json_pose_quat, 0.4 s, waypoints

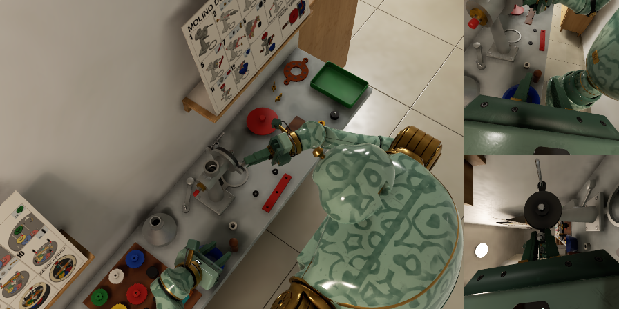R 459 -68 949, 46 89 8, 18 0 -98, 14. L 366 182 934, -1 -79 -61, -100 1 0, 39. Base. Camera -12 465 2315, 34 -34 -88, -79 -61 -7
{"right": {"position": [0.459, -0.068, 0.949], "rotation": [0.698, -0.669, 0.106, -0.231], "gripper": 0.014}, "left": {"position": [0.366, 0.182, 0.934], "rotation": [0.313, 0.633, -0.637, 0.310], "gripper": 0.039}, "base": [0.000, 0.000, 0.000]}

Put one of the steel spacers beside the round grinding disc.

{"right": {"position": [0.459, -0.064, 0.949], "rotation": [0.696, -0.672, 0.107, -0.230], "gripper": 0.000}, "left": {"position": [0.366, 0.183, 0.934]}}
